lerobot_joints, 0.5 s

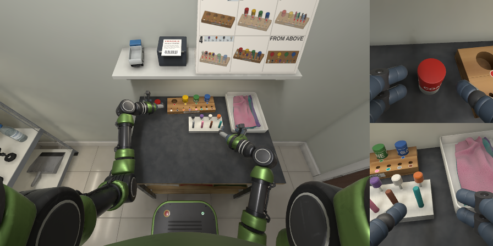R joints 18 -23 131 57 -73 51, 489 -225 131, 85 -2 -52, -3 -100 -1, 54, tips 0 -36 146, 12 35 146, -12 35 146. L joints 7 13 89 55 -75 52, 700 176 73, 75 -14 -64, -18 -98 0, 53, tips 0 36 146, 12 -34 147, -12 -34 146. Torso joints 595. Base. Head 0 57. Camera 102 0 787, 54 0 -84, 0 -100 0
{"right_j1.pos": 18.1, "right_j2.pos": -22.9, "right_j3.pos": 131.1, "right_j4.pos": 57.5, "right_j5.pos": -72.6, "right_j6.pos": 51.1, "right_grip.pos": 43, "right_thumb_x.pos": 0.0, "right_thumb_y.pos": -36.1, "right_thumb_z.pos": 145.7, "right_index_x.pos": 11.5, "right_index_y.pos": 35.0, "right_index_z.pos": 146.3, "right_middle_x.pos": -11.5, "right_middle_y.pos": 35.1, "right_middle_z.pos": 146.4, "left_j1.pos": 6.8, "left_j2.pos": 13.3, "left_j3.pos": 89.0, "left_j4.pos": 54.8, "left_j5.pos": -74.9, "left_j6.pos": 52.2, "left_grip.pos": 42, "left_thumb_x.pos": 0.0, "left_thumb_y.pos": 35.7, "left_thumb_z.pos": 145.5, "left_index_x.pos": 11.5, "left_index_y.pos": -34.3, "left_index_z.pos": 146.7, "left_middle_x.pos": -11.5, "left_middle_y.pos": -34.4, "left_middle_z.pos": 146.4, "t1.pos": 594.5, "forward.pos": 0.0, "left.pos": 0.0, "turn_left.pos": 0.0, "pan.pos": 0.0, "tilt.pos": 57.3}

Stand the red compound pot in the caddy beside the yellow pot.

{"right_j1.pos": 18.1, "right_j2.pos": -22.9, "right_j3.pos": 131.1, "right_j4.pos": 57.5, "right_j5.pos": -72.6, "right_j6.pos": 51.1, "right_grip.pos": 43, "right_thumb_x.pos": 0.0, "right_thumb_y.pos": -36.4, "right_thumb_z.pos": 145.7, "right_index_x.pos": 11.5, "right_index_y.pos": 34.9, "right_index_z.pos": 146.3, "right_middle_x.pos": -11.5, "right_middle_y.pos": 35.4, "right_middle_z.pos": 146.4, "left_j1.pos": 5.9, "left_j2.pos": 16.7, "left_j3.pos": 80.1, "left_j4.pos": 55.8, "left_j5.pos": -71.0, "left_j6.pos": 48.0, "left_grip.pos": 35, "left_thumb_x.pos": 0.0, "left_thumb_y.pos": 29.3, "left_thumb_z.pos": 144.6, "left_index_x.pos": 11.5, "left_index_y.pos": -29.3, "left_index_z.pos": 145.7, "left_middle_x.pos": -11.5, "left_middle_y.pos": -29.7, "left_middle_z.pos": 145.9, "t1.pos": 594.5, "forward.pos": -0.1, "left.pos": 0.1, "turn_left.pos": 0.0, "pan.pos": -0.1, "tilt.pos": 57.3}
